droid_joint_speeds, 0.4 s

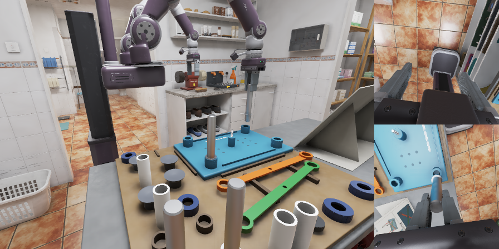R joints 15 33 19 90 -1 38 -12, 473 -302 1089, 0 -1 -100, 5 100 -1, 24. L joints -1 25 10 108 0 37 1, 438 180 1136, 0 0 -100, 0 -100 0, 94. Torso joints 877. Base. Camera -108 -884 1192, 40 86 -32, 90 -43 -2

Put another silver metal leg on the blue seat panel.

[0.03, 0.02, 0.08, 0.06, 0.03, -0.17, -0.06, 1.00, 0.00, 0.00, 0.00, 0.00, 0.00, 0.00, 0.00, 0.00, 0.000, 0.000, 0.000, 0.000]
